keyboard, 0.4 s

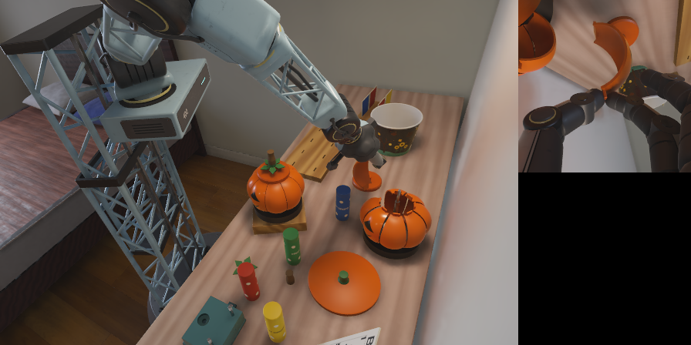R 241 606 753, 44 78 45, -49 -21 84, 0, tips 0 -12 175, 30 51 178, 0 11 175, -30 50 178. Base. Camera 818, -9 64 77, 99 14 0

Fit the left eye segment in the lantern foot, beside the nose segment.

> d17 f19 s79 e5 l1
